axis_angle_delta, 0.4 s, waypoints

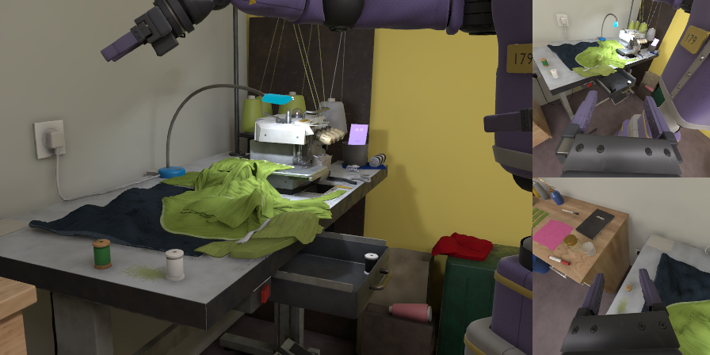R 629 -273 461, 83 -17 -53, -20 -98 0, 50. L 227 115 385, 1 -99 -17, -100 -2 5, 68. Camera 675 550 447, -32 -92 -22, -94 33 0

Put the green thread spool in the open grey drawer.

right position: 0.0 -0.1 -10.1; rotation: -0.56 0.82 -0.13 0.1
left position: 0.0 0.0 -9.9; rotation: 0.82 -0.54 -0.21 0.1
